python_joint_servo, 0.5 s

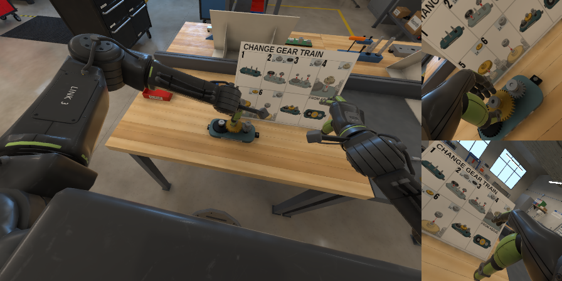R joints 14 56 -21 138 8 -71 56, 474 -267 180, 51 -3 -86, 86 -6 51, 96, tips 15 -12 123, 23 106 124, 6 106 125, -10 40 66, -21 39 60. L joints 92 19 -110 102 47 -63 87, 501 -1 80, 0 0 -100, -98 21 0, 33, tips 15 -23 124, 21 -71 126, 4 -71 125, -13 -71 122, -27 -73 109. Torso joints 464. Base. Head 12 58. Camera 90 12 568, 52 11 -85, 21 -98 0
right.servo_j([0.241, 0.974, -0.362, 2.401, 0.145, -1.232, 0.981])
right.gripper.move(0.096)
right.move_thumb(0.015, -0.012, 0.123)
right.move_index(0.023, 0.106, 0.124)
right.move_middle(0.006, 0.106, 0.125)
right.move_ring(-0.010, 0.040, 0.066)
right.move_little(-0.021, 0.039, 0.060)
left.servo_j([1.601, 0.340, -1.924, 1.785, 0.828, -1.103, 1.523])
left.gripper.move(0.033)
left.move_thumb(0.015, -0.023, 0.124)
left.move_index(0.021, -0.071, 0.126)
left.move_middle(0.004, -0.071, 0.125)
left.move_ring(-0.013, -0.071, 0.122)
left.move_little(-0.027, -0.073, 0.109)
torso.move(0.464)
base.move(0.000, 0.000, 0.000)
head.move(0.209, 1.014)

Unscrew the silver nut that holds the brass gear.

right.servo_j([0.227, 0.972, -0.365, 2.395, 0.131, -1.220, 0.986])
right.move_little(-0.022, 0.039, 0.059)
left.servo_j([1.707, 0.414, -2.091, 1.670, 1.322, -0.488, 0.506])
left.move_ring(-0.012, -0.071, 0.122)
torso.move(0.468)
